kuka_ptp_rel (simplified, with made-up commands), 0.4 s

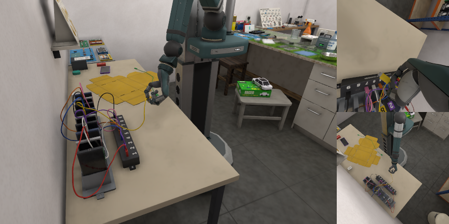R joints 55 38 120 -18 -107, 349 -469 151, -9 -86 -50, 74 28 -61, 0, tips 17 38 107, 19 52 108, 7 45 63. Torso joints 685. Base. Camera 1105 -653 556, -80 30 -51, 35 94 0

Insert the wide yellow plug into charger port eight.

PTP_REL {A1 -2.31, A2 3.88, A3 4.05, A4 -27.44, A5 11.27}
SET_thumb({thumb_x 1.1, thumb_y 4.1, thumb_z -3.8})
SET_index({index_x 1.8, index_y -3.6, index_z -3.8})
